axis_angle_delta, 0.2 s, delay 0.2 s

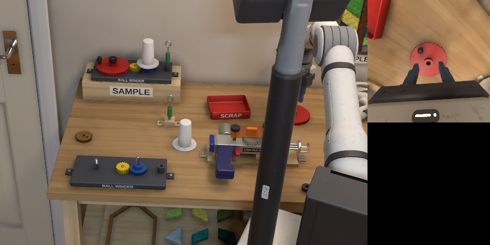R 699 261 55, -1 0 -100, 90 -43 -1, 48. Camera -975 -23 1111, 76 30 -57, 39 -92 4

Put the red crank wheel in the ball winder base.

position: -0.2 -0.2 -2.8
